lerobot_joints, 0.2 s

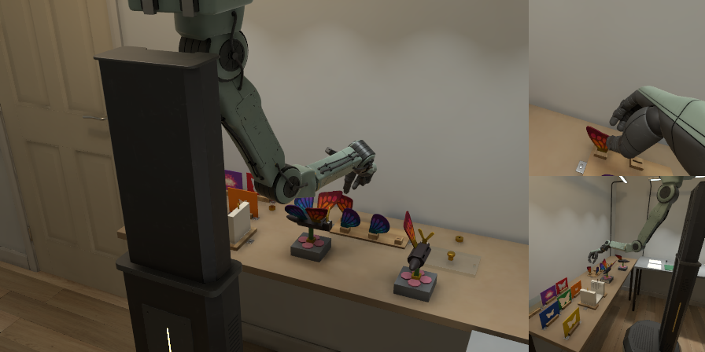R joints 19 20 71 33 -53 -17, 728 -86 155, 15 35 -92, 99 -12 12, 20, tips 20 36 149, 30 76 150, 8 75 150, -14 48 79. Torso joints 830. Base. Camera -949 -669 1015, 80 43 -42, 46 -89 -4
{"j1.pos": 19.2, "j2.pos": 20.3, "j3.pos": 70.8, "j4.pos": 32.6, "j5.pos": -53.5, "j6.pos": -17.0, "grip.pos": 18, "thumb_x.pos": 19.5, "thumb_y.pos": 36.3, "thumb_z.pos": 148.8, "index_x.pos": 30.4, "index_y.pos": 76.0, "index_z.pos": 150.2, "middle_x.pos": 8.0, "middle_y.pos": 75.3, "middle_z.pos": 149.7, "ring_x.pos": -13.6, "ring_y.pos": 48.4, "ring_z.pos": 79.3, "t1.pos": 830.2, "forward.pos": 0.0, "left.pos": 0.0, "turn_left.pos": 0.0}

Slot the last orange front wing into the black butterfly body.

{"j1.pos": 19.6, "j2.pos": 25.4, "j3.pos": 59.4, "j4.pos": 39.3, "j5.pos": -53.4, "j6.pos": -24.6, "grip.pos": 18, "thumb_x.pos": 19.3, "thumb_y.pos": 36.0, "thumb_z.pos": 148.8, "index_x.pos": 30.3, "index_y.pos": 75.9, "index_z.pos": 149.7, "middle_x.pos": 7.5, "middle_y.pos": 75.8, "middle_z.pos": 149.7, "ring_x.pos": -13.6, "ring_y.pos": 48.4, "ring_z.pos": 79.4, "t1.pos": 830.2, "forward.pos": 0.0, "left.pos": 0.0, "turn_left.pos": 0.0}
